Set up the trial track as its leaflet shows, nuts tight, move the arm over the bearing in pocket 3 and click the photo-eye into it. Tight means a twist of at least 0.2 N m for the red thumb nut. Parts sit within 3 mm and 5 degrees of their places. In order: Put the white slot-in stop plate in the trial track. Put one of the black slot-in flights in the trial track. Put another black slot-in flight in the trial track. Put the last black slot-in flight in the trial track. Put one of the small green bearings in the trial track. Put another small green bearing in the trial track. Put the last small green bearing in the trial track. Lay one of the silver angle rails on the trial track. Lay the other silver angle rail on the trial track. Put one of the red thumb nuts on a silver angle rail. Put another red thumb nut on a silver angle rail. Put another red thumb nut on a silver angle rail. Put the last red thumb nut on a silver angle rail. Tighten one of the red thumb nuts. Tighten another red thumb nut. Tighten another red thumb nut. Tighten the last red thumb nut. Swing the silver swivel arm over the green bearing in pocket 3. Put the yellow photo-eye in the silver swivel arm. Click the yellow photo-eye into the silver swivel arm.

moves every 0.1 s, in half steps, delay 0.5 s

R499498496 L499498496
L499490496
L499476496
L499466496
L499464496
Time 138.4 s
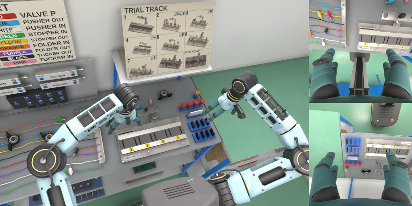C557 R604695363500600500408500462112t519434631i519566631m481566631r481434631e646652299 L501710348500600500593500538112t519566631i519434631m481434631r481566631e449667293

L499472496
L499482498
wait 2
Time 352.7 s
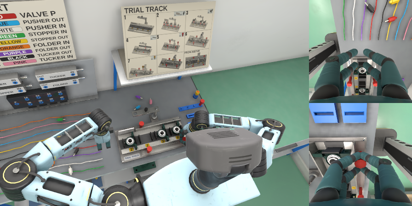C557 R583762357492600497531500405000t519496629i519505629m481505630r481495630e661696344 L479741339500600500470500595011t519514631i519486631m481486631r481514631e434668279

Rt500509495i500483489m500482488r500519488
Rt500495501i500502500m500502499r500498499
Rt499490503i500510502m500510501r500490501
Rt499491502
Rt499493501i500510502m500508501r500492501
Rt500497500i500508501r500496500
Ri500504501r500499500
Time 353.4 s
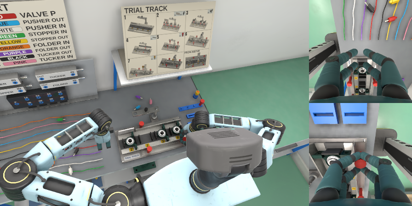C557 R583762357492600497531500405000t519494629i519506629m481506630r481494630e662696344 L479741339500600500470500595011t519514631i519486631m481486631r481514631e434668279

Ri500499500
Ri500498500
hold
hold
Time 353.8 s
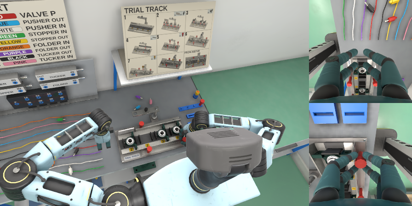C557 R582762357492600497531500405014t518485631i519515631m481514631r481485631e662696344 L479741339500600500470500595011t519514631i519486631m481486631r481514631e434668279

R502478499
R503454501500502500500
R508428510500508500500
R515416527500520500500
R531432555501540497500
R546460586501560497500
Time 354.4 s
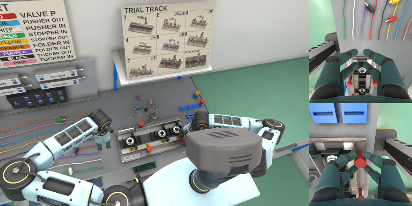C557 R582762357492600497531500405015t519485631i519515631m481515631r481485631e662696344 L479741339500600500470500595011t519514631i519486631m481486631r481514631e434668279

R557488608501574497500
R562506616502580499500
R564516618504582499500
R565520620504584499500
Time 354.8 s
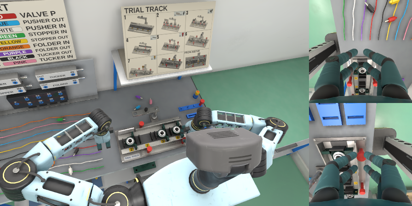C557 R584751359491600498525500403015t519485631i519515631m481515631r481485631e664691344 L479741339500600500470500595011t519514631i519486631m481486631r481514631e434668279

R567522619504584501500e494498508
R565522620504584501500
R565522620507584502500
R565522620507584502500
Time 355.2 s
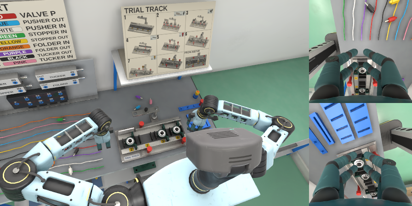C557 R592749376492600501486500401015t519485631i519515631m481515631r481485631e666688343 L479741339500600500470500595011t519514631i519486631m481486631r481514631e434668279

R564522618508582504500
R563522612506580504500
R554518598506570504500
R543516578506556504500
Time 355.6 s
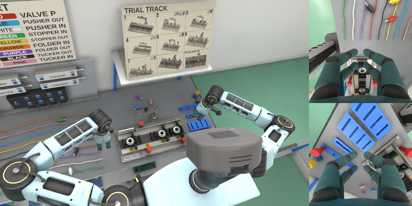C557 R602752396493600505443501418015t519485631i519515631m481515631r481485631e665688345 L479741339500600500470500595011t519514631i519486631m481486631r481514631e433668279

R527510550505536503500
hold
hold
hold
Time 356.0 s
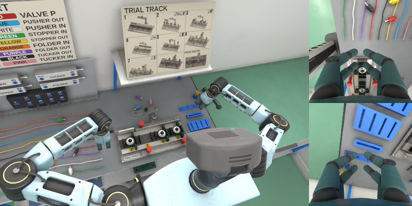C557 R612756415495599510413500451015t519485631i519515631m481515631r481485631e660691349 L479741339500600500470500595011t519514631i519486631m481486631r481514631e434668279

hold
hold
R499506498
R499512498501500497500
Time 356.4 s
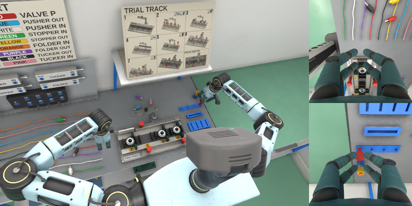C557 R617757423495599513405499469015t519485631i519515631m481515631r481485631e658693350 L479741339500600500470500595011t519514631i519486631m481486631r481514631e433668279

R499522498
R499528498
R501532497
R501530497
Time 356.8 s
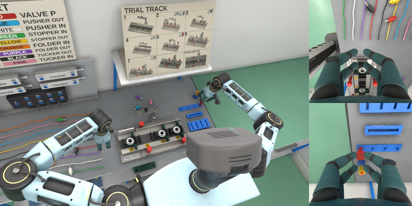C557 R617758423495599513405500469015t519485631i519515631m481515631r481485631e658693350 L479741339500600500470500595011t519514631i519486631m481486631r481514631e434668279

R501522497
hold
hold
hold
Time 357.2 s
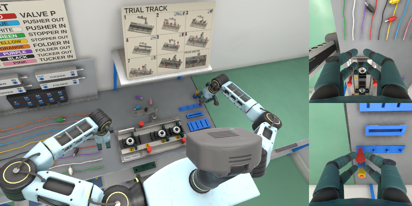C557 R617763423496599513405501469015t519485631i519515631m481515631r481485631e657694350 L479741339500600500470500595011t519514631i519486631m481486631r481514631e434668279

hold
Rt500504500i500495500m500496500r500505500
hold
Rt500504500i500495500m500496500r500505500
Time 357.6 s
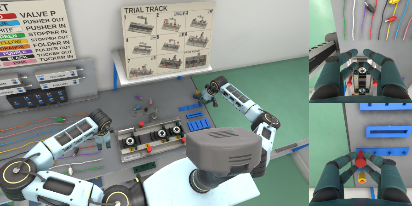C557 R617765423496599513405501469015t519485631i519515631m481515631r481485631e656695350 L479741339500600500470500595011t519514631i519486631m481486631r481514631e433668279

Rt500504500i500495500m500496500r500505500
Rt500504500i500495500m500496500r500505500
Rt500505500i500500499m500496500r500500499
Rt500505500i500501499m500495500
Rm500495500r500499500
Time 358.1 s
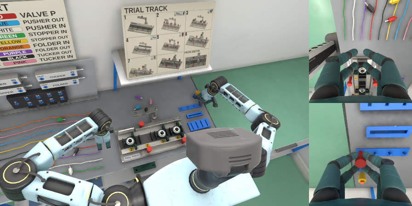C557 R617765423496599513405501469006t519489631i519511631m481511631r481490631e656695350 L479741339500600500470500595011t519514631i519486631m481486631r481514631e434668279

Rt500509495i500482493m500486493r500517493
Rt500518488i500468481m500472481r500531481
R499496498t500525482i500460469m500463469r500540469
R499484498i500462470m500464470
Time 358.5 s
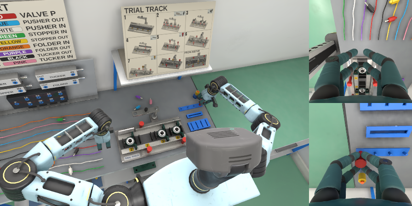C557 R617765423496599513405501469001t519493631i519511631m481508631r481490631e656695350 L479741339500600500470500595011t519514631i519486631m481486631r481514631e434668279

R496470495t499524484m500465471
R480464484502500499500r500537471
R456464470506496498500
R426476449503480491500
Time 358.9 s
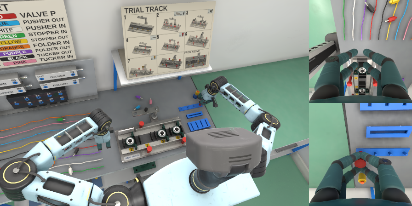C557 R617765423496599513405501469000t519496629i519506630m481505630r481495630e656695350 L479741339500600500470500595011t519514631i519486631m481486631r481514631e434668279

R403486431498462482500
R387492420494446475500
R382492417491436472500
R379492416487428473500
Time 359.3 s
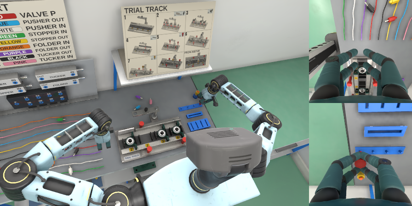C557 R613759421497599515405502468000t519496629i519505630m481505630r481495630e657694350 L479741339500600500470500595011t519514631i519486631m481486631r481514631e434668279

R381492415483422480500
R387492420482414497500e448510528
R399494424481408513500e470504516
R418494439485414524500
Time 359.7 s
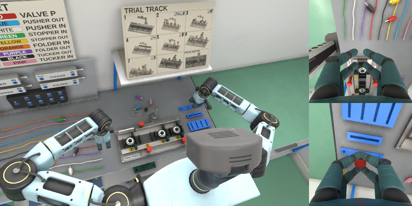C557 R598758410505599513416511447000t519496629i519505630m481505630r481495630e653696353 L479741339500600500470500595011t519514631i519486631m481486631r481514631e434668279

R440496453489428529500
R465498472493454523500
R485498486496476514500
hold
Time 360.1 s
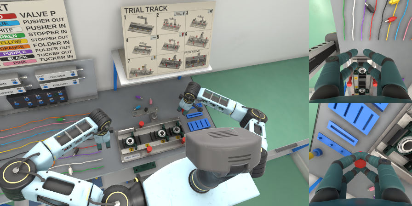C557 R579757397506600507450510414000t519496629i519505630m481505630r481495630e644698357 L478741339500600500470500595011t519514631i519486631m481486631r481514631e434668279

hold
hold
R501500497
hold
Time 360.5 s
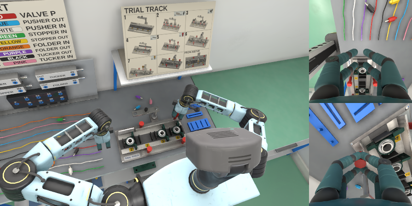C557 R571757391492600502479500402000t519496629i519505630m481505630r481495630e645698357 L479741339500600500470500595011t519514631i519486631m481486631r481514631e433668279

hold
R501500497
hold
R501500497
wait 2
R502504499
R500508500
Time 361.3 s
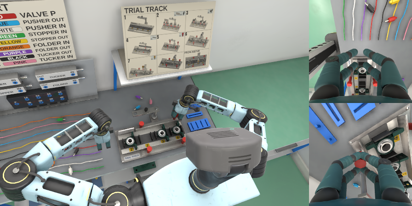C557 R571757391491600502480500402000t519496629i519505630m481505630r481495630e645698357 L478741339500600500470500595011t519514631i519486631m481486631r481514631e434668279

R499510498
R499508498
R499508498
R499508498
R501508497
R501510497
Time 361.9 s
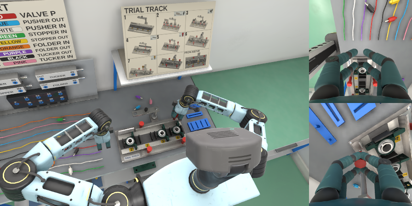C557 R571758391491600502480500402000t519496629i519505630m481505630r481495630e645699357 L479741339500600500470500595011t519514631i519486631m481486631r481514631e434668279

R503512497
R503512497
R503510497
R501504497
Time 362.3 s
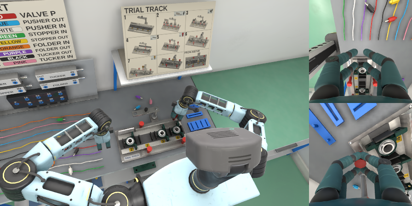C557 R571760391491600502480500402000t519496629i519505630m481505630r481495630e645699357 L479741339500600500470500595011t519514631i519486631m481486631r481514631e434668279

hold
hold
hold
Rt499521487i500466475m500468475r500533475
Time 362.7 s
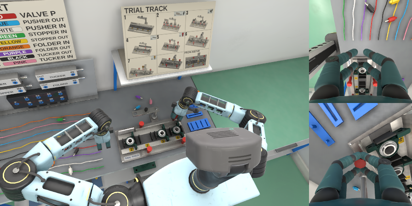C557 R571761391491600502480500402000t519496629i519505630m481505630r481495630e645700356 L479741339500600500470500595011t519514631i519486631m481486631r481514631e434668279

Rt499509494i500481488m500482488r500518488
Rt499495501i500502499m500502499r500498499
Rt500490502i500510501m500510501r500490501
Rt500491502
Rt500492502i500509502m500508502r500491502
Rt500495501i500504501m500504501r500493502
Rt500499500r500498500
Ri500503501
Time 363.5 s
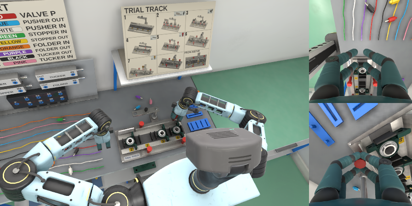C557 R571762391491600502480500402004t519490630i519510630m481510630r481491630e645700356 L478741339500600500470500595011t519514631i519486631m481486631r481514631e434668279

Ri500504502
Ri500504501
Ri500504501
Ri500504501
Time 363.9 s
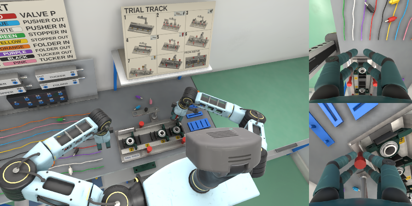C557 R571762391491600502480500402013t519484631i519514631m481515631r481485631e645700356 L478741339500600500470500595011t519514631i519486631m481486631r481514631e433668279

hold
R501498497500496500500i500504502 L506500500500504500500t500507500i500493500m500493500r500507500
R501488497502478499500 L532504515500528500500
R501480497504454499500i500505502 L563510532500558500500t500506500e525490580
R502480499506426498500i500503501 L597514550501588502500m500497500
R502488499505406496500i500499499 L617518560501606502500
R501494502505392496500i500497499 L630520566500616500500
R500496500505386496500 L634520567502620499500
R499496498506384498500 L636522566501622497500
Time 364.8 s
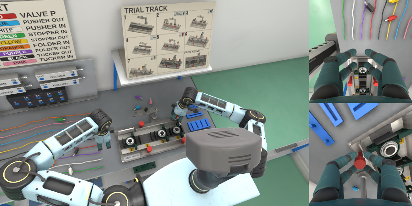C557 R571761391492600502485500401016t519485631i519516632m481515631r481485631e645699357 L481741340500600500477500597022t519520631i519481631m481481631r481519631e435668284

R499498498506384498500 L635524565501622497500
R501498496504384499500 L625538559501612497500e606522596
R499498498504382499500e494494506 L610554552501598497500e599532577
R501498497504382499500 L578568537504570499500
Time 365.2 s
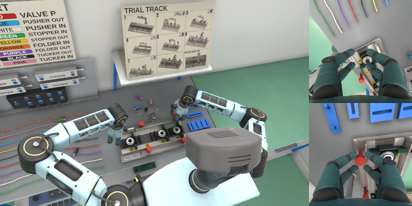C557 R571759391493600500543503410015t519485631i519516632m481515631r481485631e644697358 L501745351499600499541502591026t519521631i519479631m481479631r481521631e445667305

R499498498504382499500e491484511 L547570522504544499500
R499498498504384499500 L522554509504522499500
R497498497502384499500
R499498498502384499500
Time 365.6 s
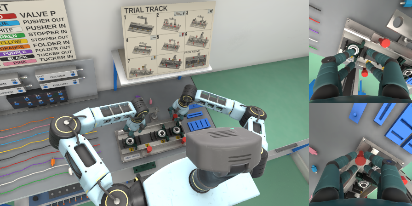C557 R571759391494600499585505447015t519485631i519515632m481515631r481485631e644696359 L519749361499600498584502555026t519521631i519479631m481479631r481521631e461671322

R499498498502382499500
R499498498500382500500
R499498498500382500500
R499498498499384503500
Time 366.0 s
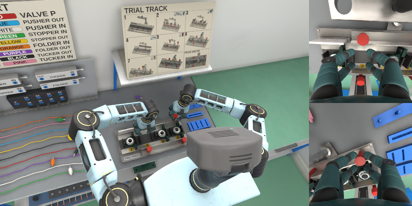C557 R572759391496600498599504510015t519485631i519515632m481515631r481485631e643693360 L527760365499600499595501532026t519521631i519479631m481479631r481521631e468676326

R499498498499384503500
R499498498499384503500
R499498498499382503500
R499498496499382503500
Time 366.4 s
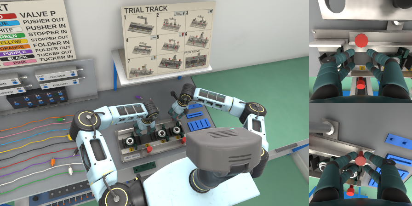C557 R571759391498600497573504568015t519485631i519515632m481515631r481485631e642692362 L527760365499600500595501531026t519521631i519479631m481479631r481521631e468676326

R499498496497384503500
R499498498497386503500
R499500498497390503500
R499510498497408503500
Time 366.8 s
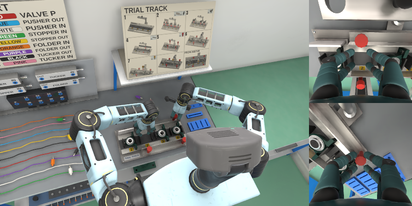C557 R572759391499600496517504598015t519485631i519515632m481515631r481485631e641691362 L527760365499600500595501532026t519521631i519479631m481479631r481521631e468676326

R499520498497430503500
R499518498498456501500
R499512498
hold
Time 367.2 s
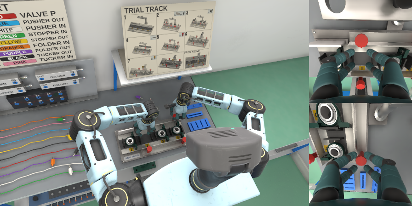C557 R571759391501600494448505585015t519485631i519515632m481515631r481485631e640690363 L527760365499600500595501532026t519521631i519479631m481479631r481521631e468676326

hold
hold
hold
hold
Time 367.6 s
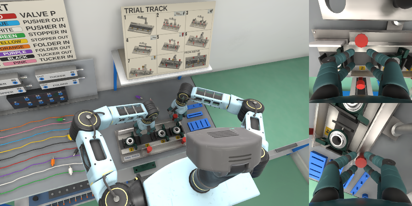C557 R572761391502600493425506566015t519485631i519515632m481515631r481485631e638690364 L527760365499600500595501532026t519521631i519479631m481479631r481521631e468676326

hold
R497496497
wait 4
R499500498501488502500
R497500499499476503500
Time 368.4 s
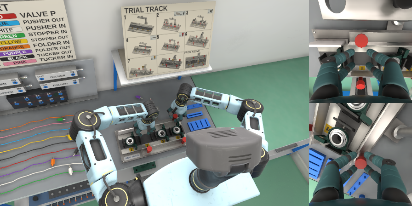C557 R571762391502600494424506564015t519485631i519515632m481515631r481485631e638690364 L527760365499600500595501532026t519521631i519479631m481479631r481521631e468676326

R497500499499476503500
hold
hold
hold
hold
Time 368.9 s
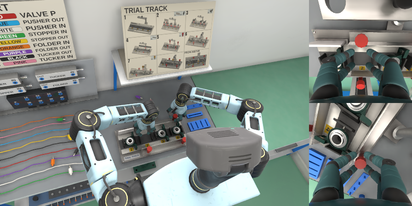C557 R571762391502600494422506562015t519485631i519515632m481515631r481485631e638690364 L527760365499600500595501532026t519521631i519479631m481479631r481521631e468676326

Rt500505500i500494500m500494500r500504501 L510500511
R501498497502504499500 L516500524
R501498497502508499500t500505500i500494500m500494500r500505500 L513500525
R501500497502514499500t500505500i500494500m500494500r500501500 L501500516
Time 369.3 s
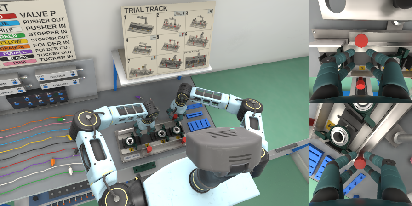C557 R571762391502600493417505555015t519485631i519515632m481515631r481485631e638690364 L527760365499600500595501532026t519521631i519479631m481479631r481521631e468676326

R499500498501530497500t500505500i500494500m500494500 L491500511
R499500498501554496500i500497499m500498499r500502499 L487500511501502497500i500501500
R499500498500590494500t500510495i500484491m500482491r500518492 L486500515
R499500498502620493500t500519488i500470479m500468478r500532481 L488500515i500502500
